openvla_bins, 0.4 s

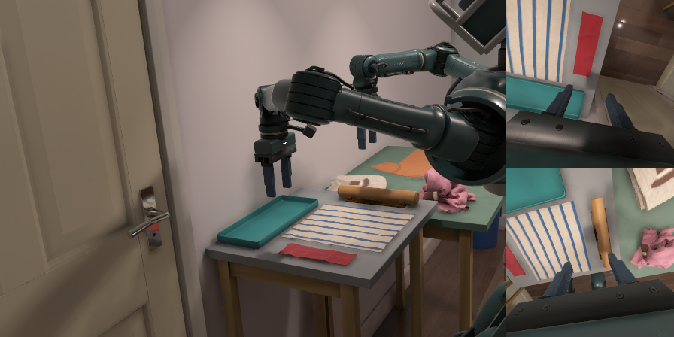R 320 -75 1558, 10 96 26, 55 -27 79, 66. L 62 44 1305, 10 96 26, -55 27 -79, 61. Base. Camera 570, -10 -96 -27

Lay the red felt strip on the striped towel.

149 175 165 129 128 127 152 137 186 158 127 126 128 80 128 128 128
